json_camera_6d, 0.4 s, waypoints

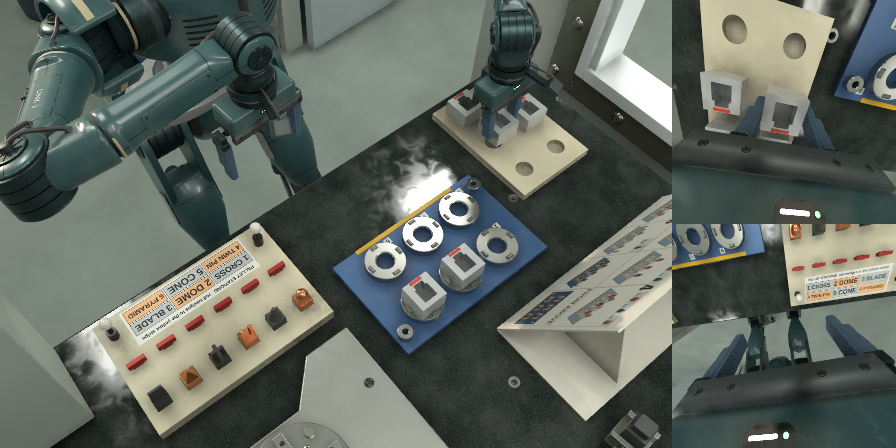R -108 -113 1052, 2 53 85, -74 58 -34, 110. L 301 -185 1301, 8 59 81, -79 53 -31, 51. Base. Camera 1085, -2 -53 -85
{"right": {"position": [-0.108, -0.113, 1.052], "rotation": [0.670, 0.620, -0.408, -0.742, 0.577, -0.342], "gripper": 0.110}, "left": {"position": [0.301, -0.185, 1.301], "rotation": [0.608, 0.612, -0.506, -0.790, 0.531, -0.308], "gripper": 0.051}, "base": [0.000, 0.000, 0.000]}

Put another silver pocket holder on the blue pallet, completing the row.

{"right": {"position": [-0.108, -0.113, 1.052], "rotation": [0.670, 0.620, -0.408, -0.742, 0.577, -0.342], "gripper": 0.110}, "left": {"position": [0.294, -0.150, 1.235], "rotation": [0.608, 0.613, -0.505, -0.790, 0.530, -0.307], "gripper": 0.041}, "base": [0.000, 0.000, 0.000]}
